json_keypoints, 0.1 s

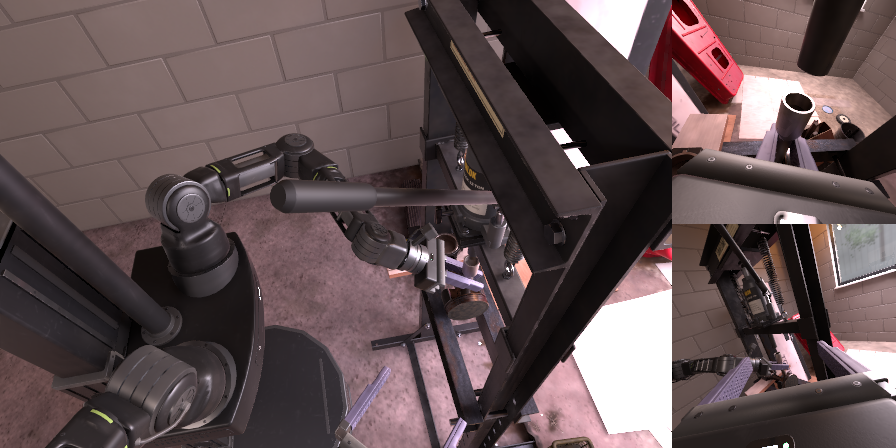R 465 -286 1084, 70 71 -7, 71 -70 -7, 110. L 666 -3 870, 82 -22 -53, -26 -97 0, 20. Camera 418 -447 1726, -3 62 -78, 98 -13 -15
{"right": {"points": [381.2, -371.7, 1092.3, 419.2, -240.6, 1088.7, 511.1, -332.0, 1079.1]}, "left": {"points": [567.3, 22.9, 934.2, 660.5, -22.4, 870.4, 670.7, 16.0, 870.4]}}

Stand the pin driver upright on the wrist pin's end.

{"right": {"points": [381.3, -371.8, 1092.2, 419.3, -240.8, 1088.6, 511.2, -332.2, 1079.1]}, "left": {"points": [567.4, 23.4, 933.2, 657.0, -35.5, 869.5, 674.4, 30.0, 869.6]}}
